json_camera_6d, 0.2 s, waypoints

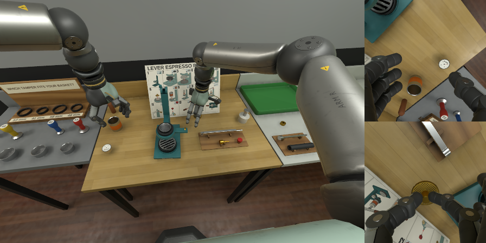R 83 -44 742, -1 66 75, -48 65 -59, 6, tips 0 -13 144, 23 78 145, 0 12 146, -23 79 144. L -262 -17 552, 0 67 75, -68 55 -48, 67, tips 0 43 145, 23 -41 146, 0 -42 147, -23 -41 147. Base. Camera 641, 0 -67 -74
{"right": {"position": [0.083, -0.044, 0.742], "rotation": [0.878, 0.365, -0.310, -0.479, 0.654, -0.585], "gripper": 0.006, "thumb": [0.000, -0.013, 0.144], "index": [0.023, 0.078, 0.145], "middle": [0.000, 0.012, 0.146], "ring": [-0.023, 0.079, 0.144]}, "left": {"position": [-0.262, -0.017, 0.552], "rotation": [0.729, 0.509, -0.458, -0.685, 0.546, -0.483], "gripper": 0.067, "thumb": [0.000, 0.043, 0.145], "index": [0.023, -0.041, 0.146], "middle": [0.000, -0.042, 0.147], "ring": [-0.023, -0.041, 0.147]}, "base": [0.000, 0.000, 0.000]}

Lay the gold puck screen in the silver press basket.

{"right": {"position": [0.070, -0.064, 0.699], "rotation": [0.913, 0.317, -0.258, -0.408, 0.677, -0.612], "gripper": 0.000, "thumb": [0.000, 0.000, 0.139], "index": [0.023, 0.078, 0.145], "middle": [0.000, -0.009, 0.136], "ring": [-0.023, 0.078, 0.145]}, "left": {"position": [-0.262, -0.016, 0.552], "rotation": [0.729, 0.510, -0.457, -0.685, 0.545, -0.483], "gripper": 0.066, "thumb": [0.000, 0.043, 0.145], "index": [0.023, -0.041, 0.146], "middle": [0.000, -0.041, 0.146], "ring": [-0.023, -0.041, 0.147]}, "base": [0.000, 0.000, 0.000]}
